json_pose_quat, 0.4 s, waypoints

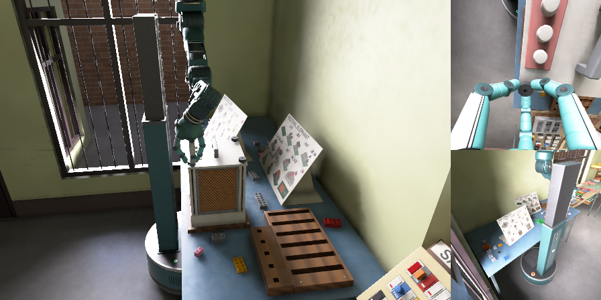R 37 -530 1058, 0 0 -100, 91 -41 0, 22, tips 0 -20 151, 16 9 151, -17 10 152. Base. Camera 28 -1479 1565, 12 89 -44, 99 -14 -1
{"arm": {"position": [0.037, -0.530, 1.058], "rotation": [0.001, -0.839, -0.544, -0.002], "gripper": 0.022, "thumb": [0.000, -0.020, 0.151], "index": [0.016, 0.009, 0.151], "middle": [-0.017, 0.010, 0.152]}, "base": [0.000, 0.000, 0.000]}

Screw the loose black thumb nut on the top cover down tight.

{"arm": {"position": [0.036, -0.530, 1.059], "rotation": [0.001, -0.836, -0.549, -0.002], "gripper": 0.023, "thumb": [0.000, -0.022, 0.151], "index": [0.017, 0.009, 0.151], "middle": [-0.018, 0.010, 0.152]}}
